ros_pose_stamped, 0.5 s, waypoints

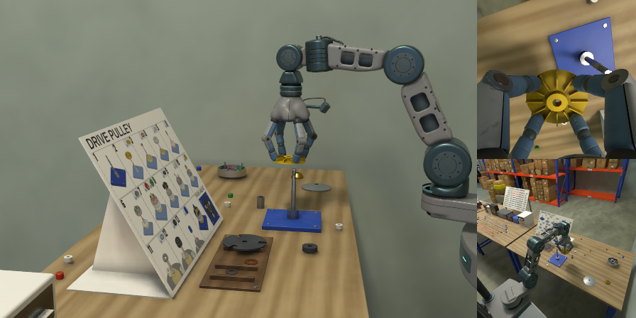R 627 -75 170, 0 0 -100, 81 59 0, 65, tips 0 -42 157, 43 0 157, 0 42 158, -41 0 158. Base. Camera 362 1422 473, 26 -94 -21, -96 -27 1
pose: {position: {x: 0.6272, y: -0.0755, z: 0.1699}, orientation: {x: 0.454, y: 0.891, z: -0.001, w: 0.002}}
gripper: {position: 0.0654}
thumb: {thumb_x: 0.0000, thumb_y: -0.0423, thumb_z: 0.1574}
index: {index_x: 0.0435, index_y: 0.0000, index_z: 0.1565}
middle: {middle_x: 0.0000, middle_y: 0.0421, middle_z: 0.1580}
ring: {ring_x: -0.0412, ring_y: 0.0000, ring_z: 0.1576}
base: {forward: 0.0000, left: 0.0000, turn_left: 0.000}

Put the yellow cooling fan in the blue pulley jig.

pose: {position: {x: 0.6518, y: -0.0222, z: 0.1798}, orientation: {x: 0.554, y: 0.832, z: -0.001, w: -0.001}}
gripper: {position: 0.0509}
thumb: {thumb_x: 0.0000, thumb_y: -0.0254, thumb_z: 0.1527}
index: {index_x: 0.0249, index_y: 0.0000, index_z: 0.1514}
middle: {middle_x: 0.0000, middle_y: 0.0171, middle_z: 0.1500}
ring: {ring_x: -0.0173, ring_y: 0.0000, ring_z: 0.1498}
